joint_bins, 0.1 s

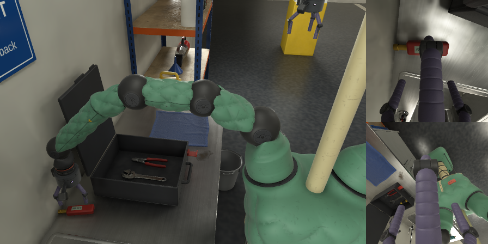R joints -33 25 6 69 -17 92 34, 495 4 597, 0 0 -100, 0 -100 0, 102. L joints 95 43 12 59 3 46 -52, -26 814 97, 0 0 -100, 71 -71 0, 92. Torso joints 460. Camera -661 302 927, 82 13 -56, 16 -99 0

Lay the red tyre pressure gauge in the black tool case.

128 128 128 128 128 128 128 255 128 135 128 123 128 126 128 230 128
